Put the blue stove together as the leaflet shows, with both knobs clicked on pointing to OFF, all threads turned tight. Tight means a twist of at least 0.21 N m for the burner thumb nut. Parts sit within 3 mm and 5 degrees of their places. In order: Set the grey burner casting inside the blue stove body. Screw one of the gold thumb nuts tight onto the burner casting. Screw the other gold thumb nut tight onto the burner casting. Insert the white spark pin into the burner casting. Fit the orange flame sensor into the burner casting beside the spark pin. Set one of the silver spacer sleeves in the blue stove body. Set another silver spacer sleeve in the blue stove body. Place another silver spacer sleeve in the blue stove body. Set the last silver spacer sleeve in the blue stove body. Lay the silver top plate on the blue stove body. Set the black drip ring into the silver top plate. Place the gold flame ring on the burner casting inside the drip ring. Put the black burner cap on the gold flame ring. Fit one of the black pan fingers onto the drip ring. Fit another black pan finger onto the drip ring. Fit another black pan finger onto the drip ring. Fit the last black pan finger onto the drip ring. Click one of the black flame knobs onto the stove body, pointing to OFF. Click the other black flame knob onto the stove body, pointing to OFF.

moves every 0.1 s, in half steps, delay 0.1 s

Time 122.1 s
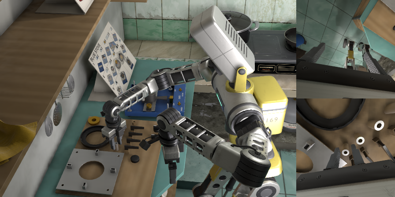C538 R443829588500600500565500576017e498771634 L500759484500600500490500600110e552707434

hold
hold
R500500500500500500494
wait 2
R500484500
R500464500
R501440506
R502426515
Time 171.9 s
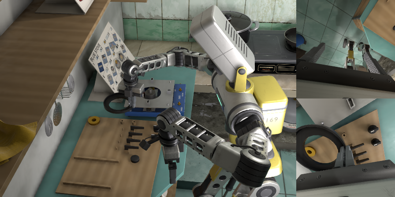C538 R467804632499600500593501463003e529759673 L500759484500600500490500600110e552707434

R575500573500496500500
R575500573
R572498574500498500500
R572500574
R571502571500498500500
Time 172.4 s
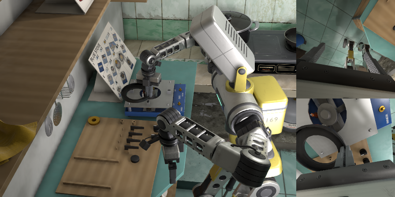C538 R487804652499600500594501466003e554732683 L500759484500600500490500600110e552707434

R564512564
R551522554502498501500
R531528534
R514528516501498498500
R504518505
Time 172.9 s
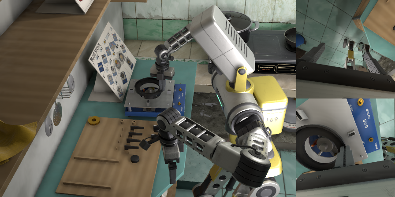C538 R501809665499600500594501467003e562719681 L500759484500600500490500600110e552707434

R501506503
hold
hold
R500508500501500503500
R500516500
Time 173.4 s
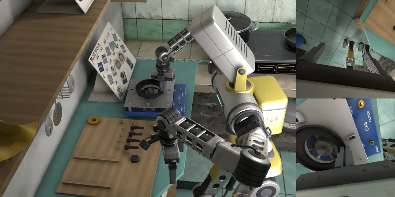C538 R501811666500600500595500468003e562720681 L500759484500600500490500600110e552707434

R498518499
R498514499
R500510500
R500508500
R500508500
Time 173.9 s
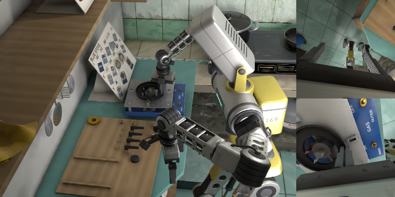C538 R501815666499600500595501468003e560721681 L500759484500600500490500600110e552707434

R500508500
hold
R500502500
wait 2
R500500500500500500511
hold
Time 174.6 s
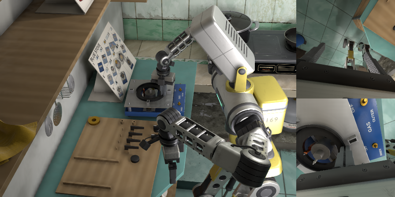C538 R501817666499600500595501468003e560722681 L500759484500600500490500600110e552707434

hold
hold
R500492500501496503500
R499474502502490504500
R485458498506482506540
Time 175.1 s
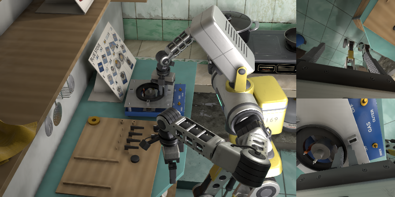C538 R501815666498600501595502470014e561720681 L500759484500600500490500600110e552707434

R460448489509474508540
R432456481511468509540
R410474474514468509523
R396490470514470509500
R392498470514470509500
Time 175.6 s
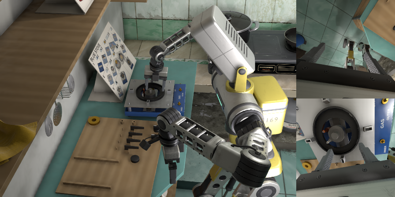C538 R487805662490599508599510493073e556727682 L500759484500600500490500600110e552707434

R393500471514470509500e417620481
R394500469515470507500e417606467
R393498468516470508500e411584454
R393500468516470508500
R393500468517470506500
